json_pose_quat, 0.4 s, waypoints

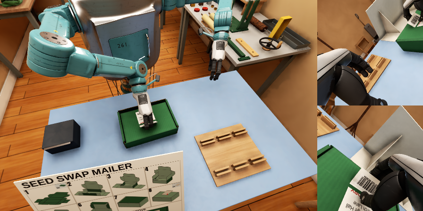R 498 -91 89, 19 -6 -98, 93 -30 21, 21, tips 16 33 120, 22 69 123, 4 69 125. L 460 261 183, 17 -12 -98, -80 56 -21, 64, tips 15 -7 124, 21 -86 125, 4 -86 126. Base. Camera 796 -207 667, -50 28 -82, 49 87 0
{"right": {"position": [0.498, -0.091, 0.089], "rotation": [0.084, 0.804, 0.586, 0.060], "gripper": 0.021, "thumb": [0.016, 0.033, 0.120], "index": [0.022, 0.069, 0.123], "middle": [0.004, 0.069, 0.125]}, "left": {"position": [0.460, 0.261, 0.183], "rotation": [0.050, -0.462, 0.881, -0.093], "gripper": 0.064, "thumb": [0.015, -0.007, 0.124], "index": [0.021, -0.086, 0.125], "middle": [0.004, -0.086, 0.126]}, "base": [0.000, 0.000, 0.000]}

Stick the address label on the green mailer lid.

{"right": {"position": [0.499, -0.093, 0.086], "rotation": [0.086, 0.805, 0.585, 0.058], "gripper": 0.027, "thumb": [0.016, 0.029, 0.123], "index": [0.021, 0.072, 0.125], "middle": [0.004, 0.067, 0.124]}, "left": {"middle": [0.004, -0.087, 0.126]}}
